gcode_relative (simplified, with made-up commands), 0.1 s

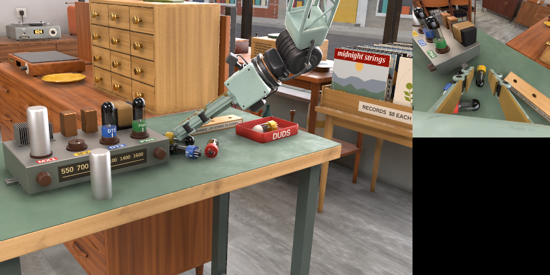R 1017 -346 51, 60 50 -62, 64 -77 0, 48. Camera 88 278 393, 76 -56 -31, -59 -81 2

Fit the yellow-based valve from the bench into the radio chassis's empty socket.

G91 G1 X-0.7 Y0.1 Z-6.0 A-0.1 B0.2 C0.0 S47.6
